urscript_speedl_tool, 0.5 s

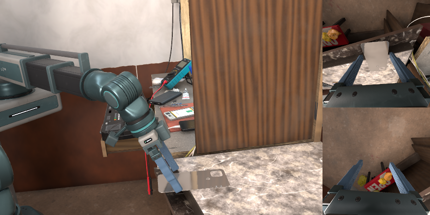R -239 420 320, 0 100 0, 67 0 74, 80. L 0 399 621, 41 91 1, -4 1 100, 79. Camera 413, -3 34 94, 100 8 0

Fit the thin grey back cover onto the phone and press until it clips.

speedl(in_tool([0.000, 0.000, 0.000, 0.00, 0.00, 0.00]), a=5) # right
rq_move(0) # right
speedl(in_tool([0.002, 0.001, 0.012, 0.00, 0.14, 0.00]), a=5) # left
rq_move(2) # left
